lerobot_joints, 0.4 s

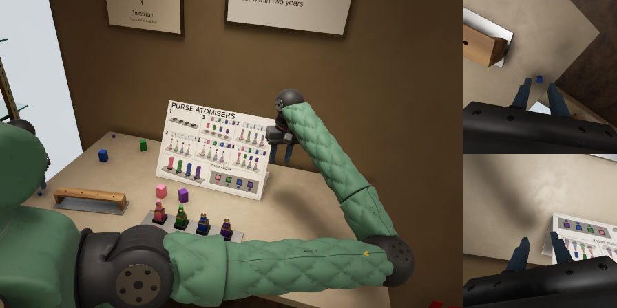R joints -24 82 46 114 92 -112 20, 529 -665 1032, 0 0 -100, 0 100 0, 40. L joints 87 50 -87 124 -92 92 -107, 629 161 894, 0 0 -100, 1 100 0, 32. Torso joints 561. Base. Camera -342 -317 1638, 82 -17 -54, -16 -99 6
{"right_j1.pos": -24.1, "right_j2.pos": 81.8, "right_j3.pos": 45.6, "right_j4.pos": 114.0, "right_j5.pos": 91.5, "right_j6.pos": -112.0, "right_j7.pos": 19.5, "right_grip.pos": 37, "left_j1.pos": 86.7, "left_j2.pos": 49.9, "left_j3.pos": -86.7, "left_j4.pos": 123.8, "left_j5.pos": -91.7, "left_j6.pos": 91.6, "left_j7.pos": -106.9, "left_grip.pos": 29, "t1.pos": 561.3, "forward.pos": 0.0, "left.pos": 0.0, "turn_left.pos": 0.0}

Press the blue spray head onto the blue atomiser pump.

{"right_j1.pos": -24.1, "right_j2.pos": 81.8, "right_j3.pos": 45.6, "right_j4.pos": 114.0, "right_j5.pos": 91.5, "right_j6.pos": -112.0, "right_j7.pos": 19.5, "right_grip.pos": 37, "left_j1.pos": 85.2, "left_j2.pos": 49.9, "left_j3.pos": -87.4, "left_j4.pos": 123.6, "left_j5.pos": -93.6, "left_j6.pos": 90.6, "left_j7.pos": -107.0, "left_grip.pos": 29, "t1.pos": 561.3, "forward.pos": 0.0, "left.pos": 0.0, "turn_left.pos": 0.0}
